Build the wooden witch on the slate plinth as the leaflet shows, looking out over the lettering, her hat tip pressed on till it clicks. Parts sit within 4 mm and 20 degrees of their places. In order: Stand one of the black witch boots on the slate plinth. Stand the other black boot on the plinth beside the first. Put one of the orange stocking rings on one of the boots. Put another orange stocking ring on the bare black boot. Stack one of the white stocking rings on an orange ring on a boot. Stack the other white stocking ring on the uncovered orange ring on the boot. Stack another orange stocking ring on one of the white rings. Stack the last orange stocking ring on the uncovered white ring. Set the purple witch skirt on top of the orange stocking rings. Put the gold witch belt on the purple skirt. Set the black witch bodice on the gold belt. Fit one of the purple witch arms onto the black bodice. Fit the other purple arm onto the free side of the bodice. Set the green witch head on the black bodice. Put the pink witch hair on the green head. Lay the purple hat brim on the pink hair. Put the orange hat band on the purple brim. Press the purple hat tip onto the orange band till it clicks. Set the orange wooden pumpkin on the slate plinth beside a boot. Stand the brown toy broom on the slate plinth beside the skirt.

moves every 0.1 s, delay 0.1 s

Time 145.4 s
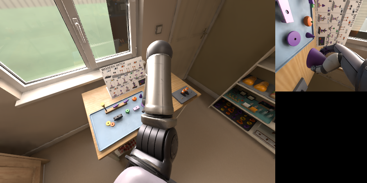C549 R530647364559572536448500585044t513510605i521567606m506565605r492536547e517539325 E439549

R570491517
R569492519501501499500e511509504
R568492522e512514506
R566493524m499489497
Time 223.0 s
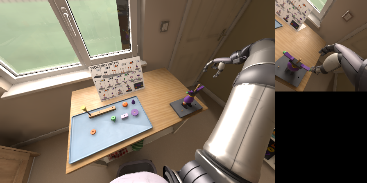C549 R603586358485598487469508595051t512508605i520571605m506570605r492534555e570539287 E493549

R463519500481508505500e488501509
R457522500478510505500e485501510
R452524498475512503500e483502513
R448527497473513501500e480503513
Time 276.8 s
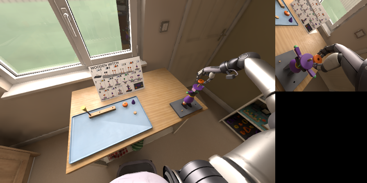C549 R598597355496600498439499579028t513520604i520560605m505561605r492536547e597557268 E493549

R492502489
R492504489502500499500
R494506492
R496508496
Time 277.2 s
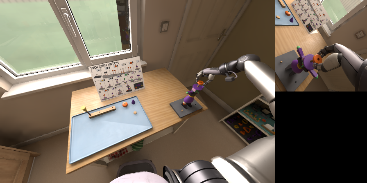C549 R597598352497600500439498579028t513520604i520560605m505561605r492536547e599559264 E493549

R498509499
R499511499
R499513499
R499513499
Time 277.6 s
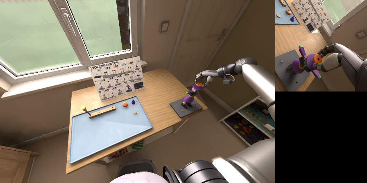C549 R596602352497600500439498579028t513520604i520560605m505561605r492536547e600561263 E493549

R499510499
R499506499
hold
hold
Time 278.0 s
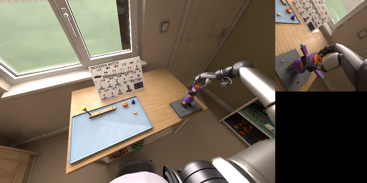C549 R596605352497600500439498579028t513520604i520560605m505561605r492536547e600562263 E493549

hold
R499499500t501504499i499497499m500498499
Rt501500500i500499500m500499500
R499498500t500499500i500502500m500502500
R500497500t500498500i500503500m500504500
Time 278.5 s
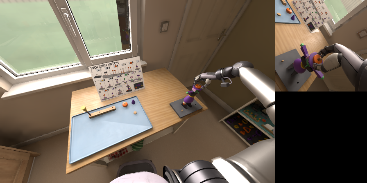C549 R596605352497600500439498579030t513518604i520561605m505561605r492536547e600561263 E493549

R501493501t500497500i500504500m500505500
R502488503t500492500i500507500m500507500r500499502
R500478507500502499500i500505500m500505500r500499504e495493509
R494473510500504499500r500500505e494490510
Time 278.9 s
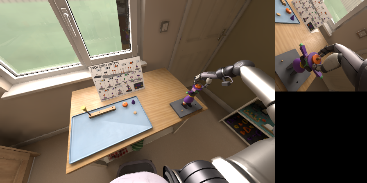C549 R597603353497600500439498579041t513513605i520567605m505567605r492535548e599560264 E493549

R474482510500507499500r500499505
R453498507500510500500r500499504
R437512504500513500500r500499503
R431519502500514500500r500500502
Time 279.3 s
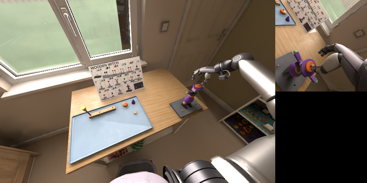C549 R588598356498600499446499584046t513510604i520568605m505569605r492534554e599557264 E493549

R429522501501514500500
R429523501501513500500
R430524502501513500500
R431525502500514500500e471465525
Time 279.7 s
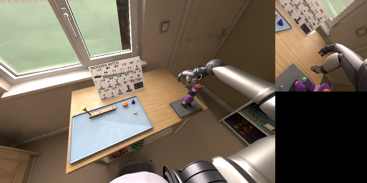C549 R565606357499600500460499592046t513510604i520568605m505569605r492534555e595551267 E493549

R431526502500514500500e460462532
R431526501500514501500e448461537
R431527501500514501500e440465539
R431528501500514501500e437476540
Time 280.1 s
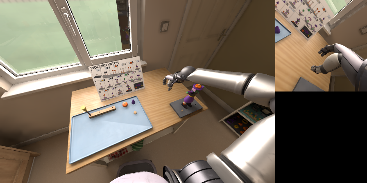C549 R542614358500600500475500597046t513510604i520568605m505569605r492534555e580537278 E493549

R431529501500513501500e439490539
R431529501500513501500e443502538
R432529502500514501500
R432529502500514501500
